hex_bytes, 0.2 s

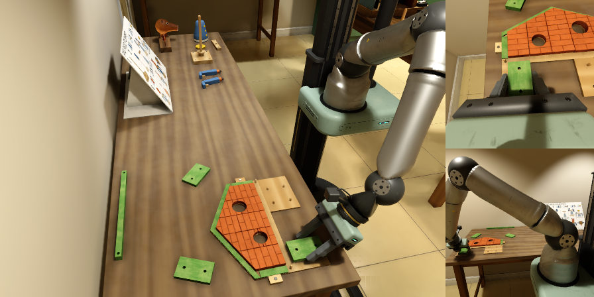R 200 660 437, -64 75 -14, -21 0 98, 51. Base. Camera 690, 0 63 77, 100 0 0

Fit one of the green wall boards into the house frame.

7DB7FE82B800800800A10800800800
